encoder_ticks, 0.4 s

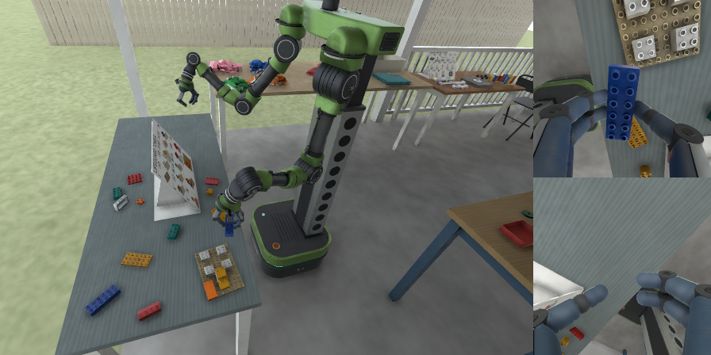R joints 32 26 102 41 -109 128, 550 -437 222, 0 0 -100, -76 -65 0, 30, tips 0 -24 130, 12 23 131, -12 23 130. L joints 24 1 115 23 -82 148, 487 350 95, 0 -2 -100, 98 -21 0, 25, tips 0 20 144, 12 -22 146, -12 -22 146. Torso joints 577. Base. Camera 604 980 879, -28 -71 -65, -95 31 8
2415,2347,3213,2510,807,3505,30,0,-24,130,12,23,131,-12,23,130,2318,2057,3351,2311,1113,3734,25,0,20,144,12,-22,146,-12,-22,146,577,0,0,2048

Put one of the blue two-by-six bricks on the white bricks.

2415,2347,3213,2510,807,3504,31,0,-24,130,12,23,131,-12,23,131,2385,2152,3205,2225,1206,3834,10,0,-9,131,12,4,134,-12,5,134,577,0,0,2048
